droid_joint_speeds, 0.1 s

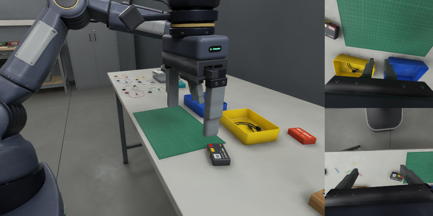R joints -38 19 -13 86 -14 84 28, 424 -100 210, 0 0 -100, 0 100 0, 110. L joints -5 40 6 68 -29 63 19, 630 183 108, 26 0 -96, -1 100 0, 27. Torso joints 443. Camera 264 -363 346, 36 85 -39, 92 -40 -2

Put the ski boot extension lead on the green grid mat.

[0.00, 0.00, 0.00, 0.00, 0.00, 0.00, 0.00, 0.00, -0.14, 0.64, -0.02, -0.91, -0.02, 0.13, -0.04, 0.76, 0.000]
